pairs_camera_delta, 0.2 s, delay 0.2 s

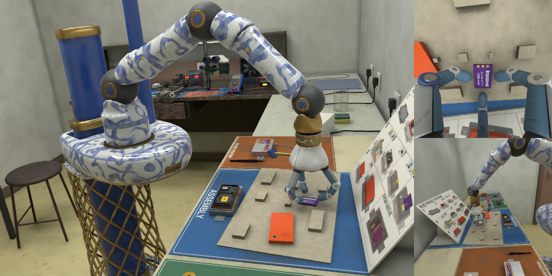R 256 152 899, 10 94 33, 83 -25 49, 45, tips 0 -30 132, 27 15 132, -26 15 132. Base. Camera 474, -10 -94 -32

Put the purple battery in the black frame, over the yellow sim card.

position x=+2 y=+10 z=+4 rotation rx=+0.0 ry=+0.0 rz=+0.0 grip=+1 thumb thumb_x=+0 thumb_y=-1 thumb_z=+1 index index_x=+0 index_y=+0 index_z=+0 middle middle_x=+0 middle_y=+0 middle_z=+0 | base forward=+0 left=+0 turn_left=+0.0
